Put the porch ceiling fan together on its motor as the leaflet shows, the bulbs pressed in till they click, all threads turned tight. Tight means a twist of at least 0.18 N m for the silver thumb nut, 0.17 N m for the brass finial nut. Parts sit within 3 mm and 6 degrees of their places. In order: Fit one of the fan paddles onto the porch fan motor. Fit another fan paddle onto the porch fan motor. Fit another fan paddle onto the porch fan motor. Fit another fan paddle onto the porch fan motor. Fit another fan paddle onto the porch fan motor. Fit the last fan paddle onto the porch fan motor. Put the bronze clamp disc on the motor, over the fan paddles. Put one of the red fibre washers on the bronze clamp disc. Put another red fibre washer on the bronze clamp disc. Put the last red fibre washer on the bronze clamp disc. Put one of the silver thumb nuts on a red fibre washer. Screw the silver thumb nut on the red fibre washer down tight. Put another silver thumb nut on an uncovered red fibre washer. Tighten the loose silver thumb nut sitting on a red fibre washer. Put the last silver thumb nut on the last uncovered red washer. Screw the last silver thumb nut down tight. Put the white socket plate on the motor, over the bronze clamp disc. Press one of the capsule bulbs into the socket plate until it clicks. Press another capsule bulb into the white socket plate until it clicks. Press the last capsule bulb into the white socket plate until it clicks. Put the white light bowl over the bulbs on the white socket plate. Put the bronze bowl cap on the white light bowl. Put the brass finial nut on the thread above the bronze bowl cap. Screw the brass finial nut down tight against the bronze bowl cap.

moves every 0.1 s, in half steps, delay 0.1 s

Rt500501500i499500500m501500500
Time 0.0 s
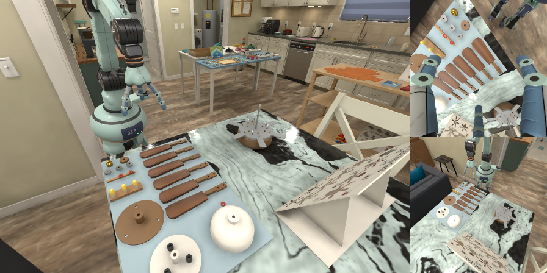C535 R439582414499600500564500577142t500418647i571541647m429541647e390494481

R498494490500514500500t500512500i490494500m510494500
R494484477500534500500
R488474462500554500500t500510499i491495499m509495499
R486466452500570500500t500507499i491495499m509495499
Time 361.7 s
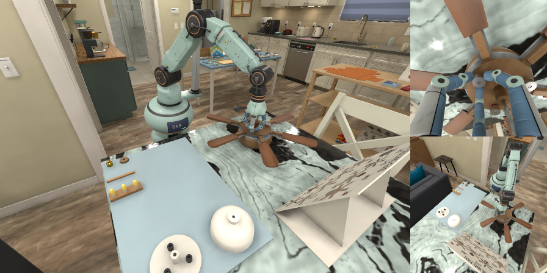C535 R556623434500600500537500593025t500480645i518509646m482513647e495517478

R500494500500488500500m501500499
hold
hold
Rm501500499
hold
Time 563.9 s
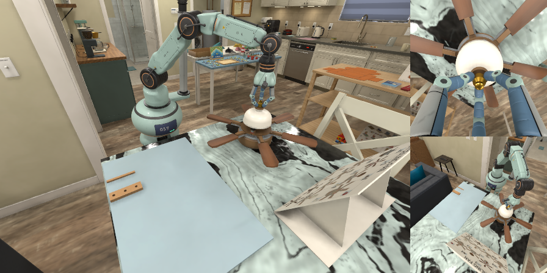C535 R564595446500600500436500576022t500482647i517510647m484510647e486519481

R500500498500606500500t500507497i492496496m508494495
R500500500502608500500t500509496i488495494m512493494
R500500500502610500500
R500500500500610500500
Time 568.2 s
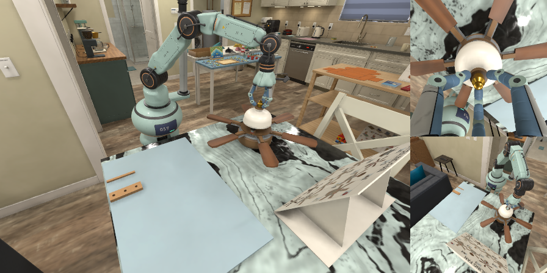C535 R564595446500600500447500415034t500475646i522513647m478512647e486518481

R500500500498392499500
R498500500500392500500
R498500500500392500500
R500500498500390500500
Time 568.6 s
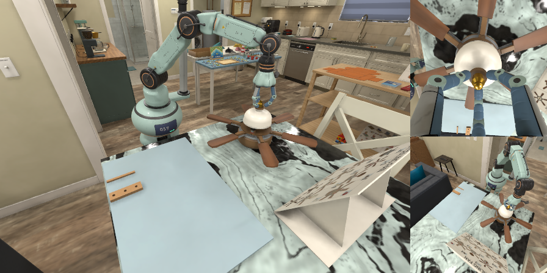C535 R564595446500600500527500404034t500475646i522513647m478512647e486518481

R500500498498390500500
R500500500498392500500
R500500500500392500500
R500500500500390500500
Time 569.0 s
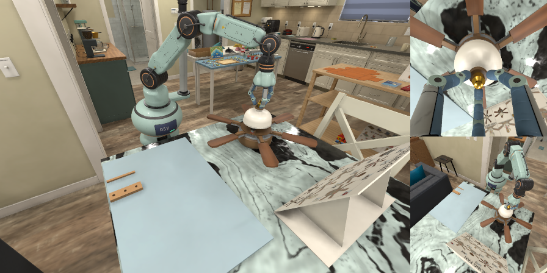C535 R564595446500600500589500455034t500475646i522513647m478512647e486518481

R500500500498392500500
R500500500498392500500
R500500500498390500500
R501500498500392500500
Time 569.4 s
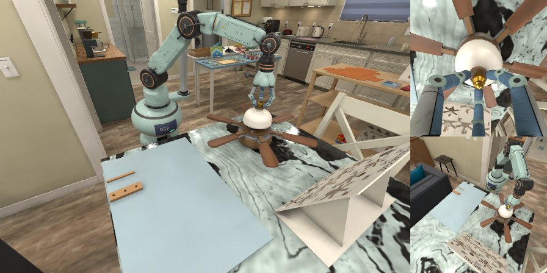C535 R564595446500600500593500536034t500475646i522513647m478512647e486518481

R502500500500392500500
R500500500498390500500
R500500500498392500500
R500500500500392500500
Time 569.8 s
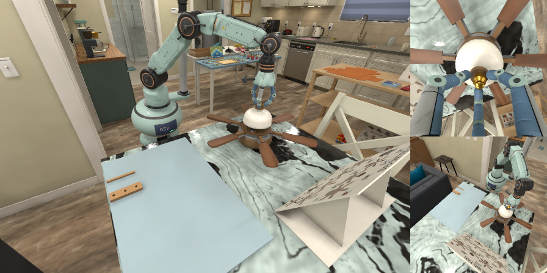C535 R564595446500600500536500593034t500475646i522513647m478512647e486518481

R500500500500392500500
R502500500498392499500
R502500500498392499500
R500500502500398500500
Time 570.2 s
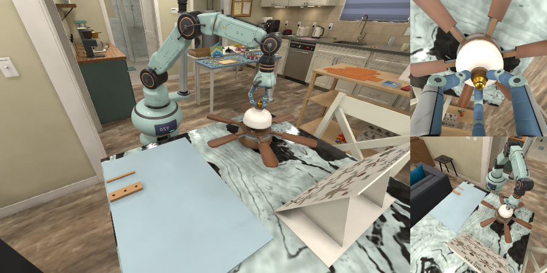C535 R564595446500600500456500590034t500475646i522513647m478512647e486519481

R500500500500436500500
R500500500
hold
R500500500500500500500
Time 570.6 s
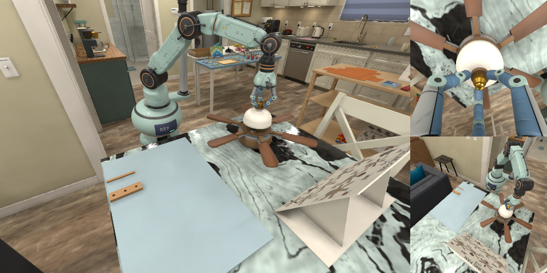C535 R564595446500600500419500559034t500475646i522513647m478512647e486519481

R500500500
Rt500505501i496498500m505497500
R498500500500502500500t500510501
R498500500500506500500t500504500i496498500
R500500500500514500500t500505500i496497500m505497500
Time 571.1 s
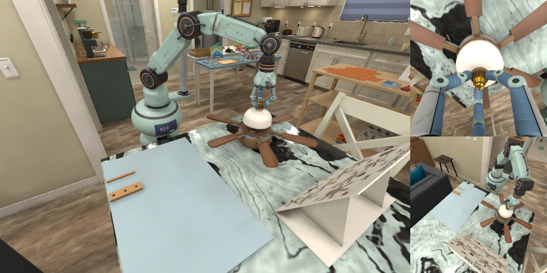C535 R564595446500600500419500559027t500479647i519511647m481511647e486518481

R500500500500528500500t500501500i496497500
R500500500500554500500t500501500i498499500m501499500
R500500500500578500500t500504498i496498498m505497497
R500500498502596500500t500507497i492497496m508494495
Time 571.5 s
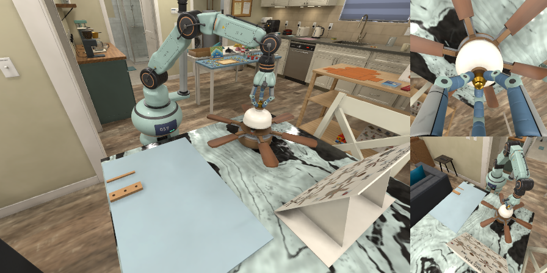C535 R564595446500600500436500576022t500482647i517509647m484510648e486518481

R500500498502606500500t500507497i491497496m509493495
R500500500502610500500
R500498500500608502500i492497496m508493496
R500498500500608502500
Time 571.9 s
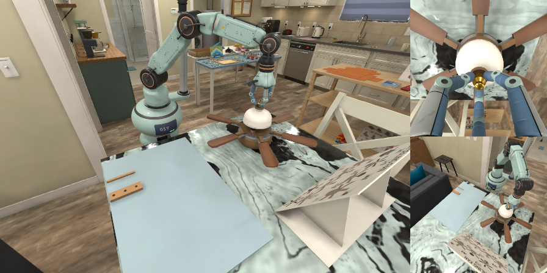C535 R564595446501600500508500600020t500483647i517509647m485510647e486518481

R500500500502610500500
R500498500502608500500
R500498500500608500500
R500500502500610500500
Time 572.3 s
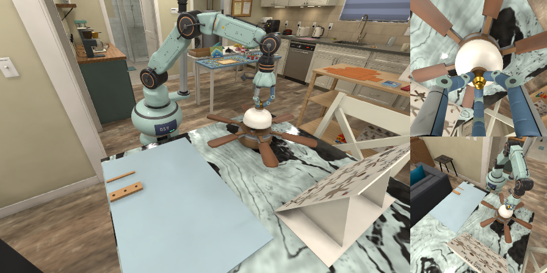C535 R563595446500600500578500562020t500483647i517509646m485509647e486518481

R500498502502610500500
R500498500502608500500
R500498500500608500500
R500498502500608500500
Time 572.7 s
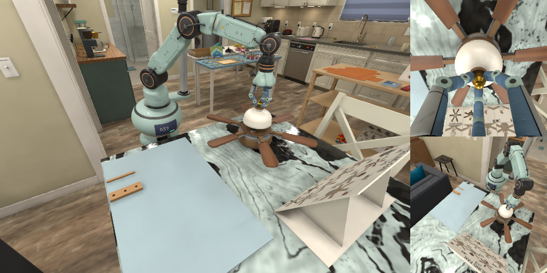C535 R563595446500600500599500483020t500483647i517509646m485509647e486518481

R502498500502608500500
R502498500502608500500
R502498500500608500500
R502498500500610500500
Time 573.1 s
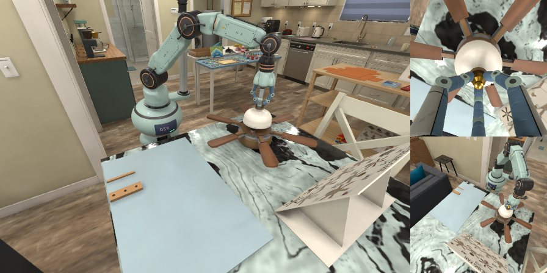C535 R563595446500600500555500416020t500482647i516509646m484509647e486518481

R502498500501608498500
R502498500501608498500
R502498500500610500500i493499497m507494495
R502498500500610500500
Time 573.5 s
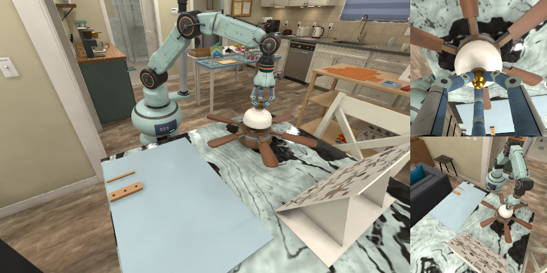C535 R564595446500600500476500403020t500482647i516508646m484509647e486518481

R502500500502610500500m507491495
R500500500502608500500
R500500500500608500500
R500500500500608500500i493500498m505487496
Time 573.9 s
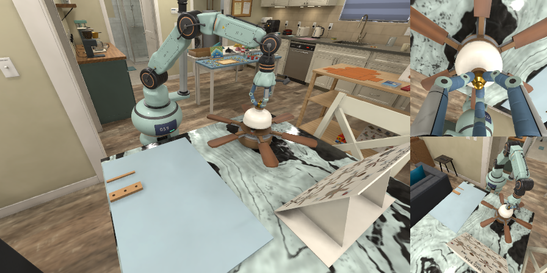C535 R564595446500600500412500453020t500483647i516508646m485513646e486518481

R500500500502600500500
R500500500502564500500
R500500500500524502500t500504498i493502498m506495497
hold
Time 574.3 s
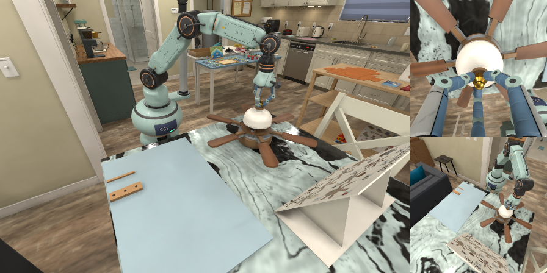C535 R564595446501600500402501519020t500483646i517509646m483508647e486518481

Rt500505498i493500498m507496497
Rt500504498i494499498m505496497
Rt500501499i498499499m502498499
R500500498500498500500t500499500i501500500m499500500
R500500498500494500500t500497500i503501500m497501500
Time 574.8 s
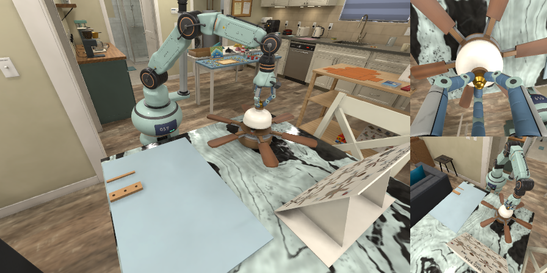C535 R564595446500600500402500520021t500483646i516510646m483509647e486519481

R500500500500484500500t500495500i505502500m496502500
R500500500500452500500t500493500i505503500m495503500
R500500500500420500500i503501500m497503500
R500500500500406498500
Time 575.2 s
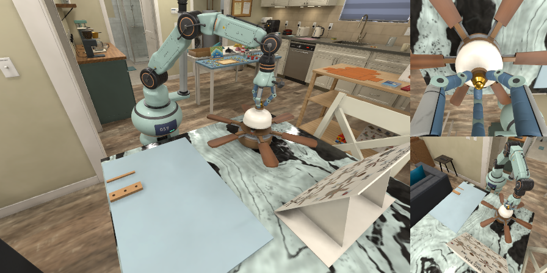C535 R564595446500600500400500493032t500477646i521513646m479511647e486519481

R500500502500406498500m500501500
R499500502498404500500
R500500500498404500500
R500500500500404500500
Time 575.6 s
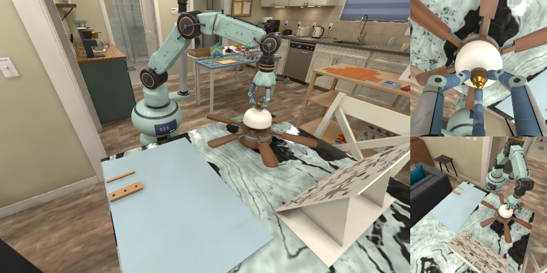C535 R564595446500600500430500429034t500475646i522512646m478512647e486518481

R500500500500404500500
R498500500500404500500
R500500500500410500500
R500500500500444500500
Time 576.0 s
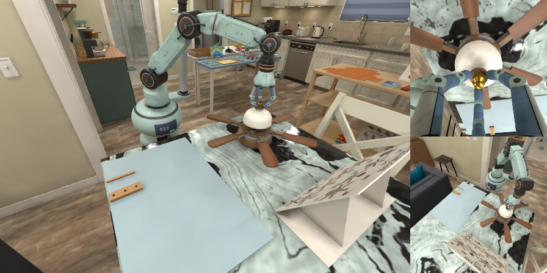C535 R564595446500600500495500400034t500475646i522512646m478512647e486518481

hold
R500500500500498500500
hold
Rt500506500i495497500m505497500
Ri496498500m504498500
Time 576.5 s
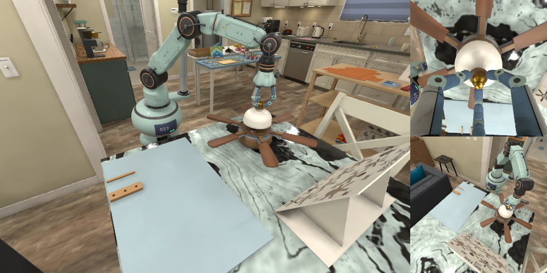C535 R564595446500600500511500401034t500475646i522512646m478512647e486518481

R498500500t500506498i492496497m509495497
Rt500504500i497498500m504498500
Rt500504500i499500500m501499500
Rt500502499i497498498m504498498
Rt500509495i486492492m515492492
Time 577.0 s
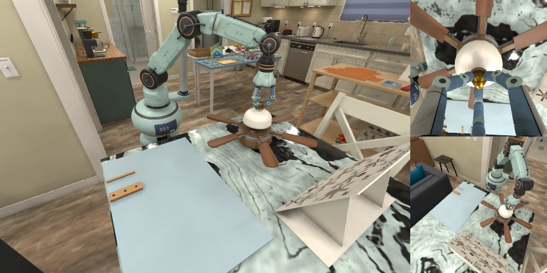C535 R563595446500600500511500401022t500482647i517510646m483510647e486518481

Rt500516490i477487485m524487484
Rt500518490i476486484m525486483
R500498500500502498500i476487485m524486484
R500498500500512500500i476488485
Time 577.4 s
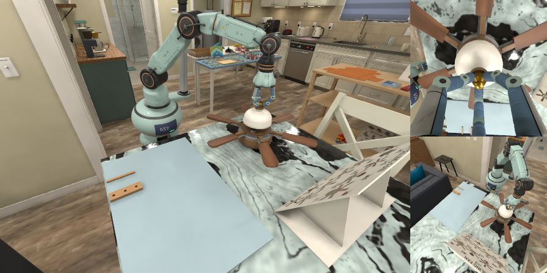C535 R563595446500600500511500401018t500483645i516508645m485509645e486518481

R500498500500522500500m523486485
R500498502500526500500
R500498500500528500500
R502498500500526500500i474490485
